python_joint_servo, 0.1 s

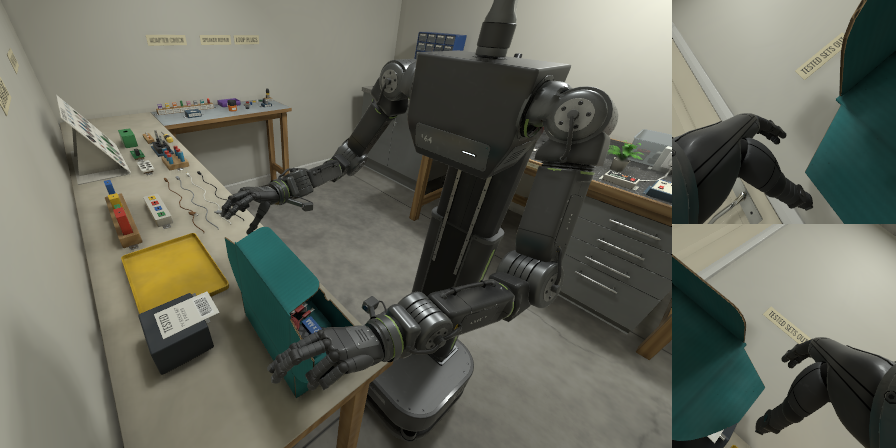R joints 0 31 -15 109 -28 -14 57, 569 -212 222, 81 15 -57, 56 11 82, 75, tips 12 -5 104, 20 83 105, 6 83 105, -9 33 56, -18 32 50. L joints 16 14 -12 89 15 -10 1, 661 171 220, 80 -16 -57, -56 12 -82, 75, tips 13 4 105, 20 -83 105, 5 -83 106, -8 -34 56, -18 -33 50. Torso joints 829. Base. Camera 776 367 627, -54 -62 -57, -78 63 4
right.servo_j([0.003, 0.534, -0.260, 1.911, -0.493, -0.239, 0.993])
right.gripper.move(0.075)
right.move_thumb(0.012, -0.005, 0.104)
right.move_index(0.020, 0.083, 0.105)
right.move_middle(0.006, 0.083, 0.105)
right.move_ring(-0.009, 0.033, 0.056)
right.move_little(-0.018, 0.032, 0.050)
left.servo_j([0.281, 0.237, -0.214, 1.555, 0.259, -0.173, 0.023])
left.gripper.move(0.075)
left.move_thumb(0.013, 0.004, 0.105)
left.move_index(0.020, -0.083, 0.105)
left.move_middle(0.005, -0.083, 0.106)
left.move_ring(-0.008, -0.034, 0.056)
left.move_little(-0.018, -0.033, 0.050)
torso.move(0.829)
base.move(0.000, 0.000, 0.000)

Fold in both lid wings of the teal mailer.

right.servo_j([0.178, 0.522, -0.310, 1.712, -0.453, -0.190, 0.991])
right.move_thumb(0.013, -0.004, 0.104)
right.move_middle(0.005, 0.083, 0.105)
right.move_little(-0.018, 0.033, 0.049)
left.servo_j([0.280, 0.238, -0.214, 1.557, 0.260, -0.173, 0.024])
left.gripper.move(0.076)
left.move_thumb(0.013, 0.005, 0.104)
left.move_little(-0.017, -0.033, 0.050)
